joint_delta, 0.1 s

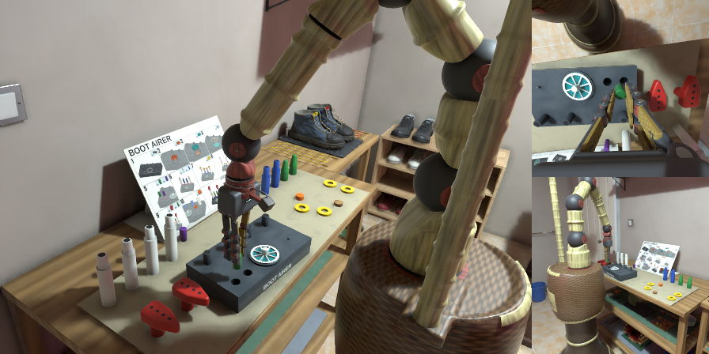R joints -30 1 37 111 2 31 30, 402 217 145, -1 2 -100, 3 100 2, 20. Torso joints 252. Camera -85 816 741, 51 -73 -45, -80 -60 6

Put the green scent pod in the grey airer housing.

R488516513495514476501489
